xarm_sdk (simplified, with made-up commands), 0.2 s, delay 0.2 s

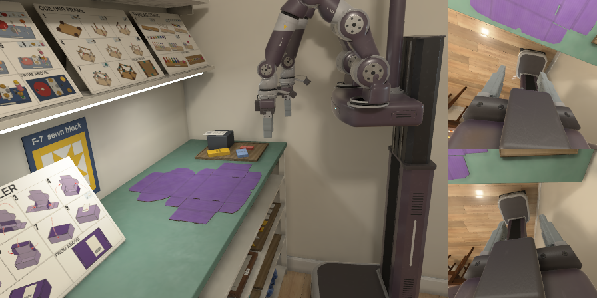R 330 -143 225, -1 -1 -100, 1 -100 1, 70. L 396 188 227, 1 0 -100, -1 -100 0, 70. Base. Camera 308 1389 561, 20 -93 -31, -98 -19 -8
right.set_servo_cartesian([330.1, -143.2, 224.8, 179.2, 0.6, 0.4])
right.set_gripper_position(631)
left.set_servo_cartesian([395.8, 188.1, 227.4, 179.9, -0.6, -0.6])
left.set_gripper_position(633)
base.move(0.0, 0.0, 0.0)

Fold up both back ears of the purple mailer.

right.set_servo_cartesian([329.1, -125.6, 214.9, 179.9, 0.4, 0.4])
left.set_servo_cartesian([333.8, 206.6, 215.7, 180.0, -0.2, -0.5])
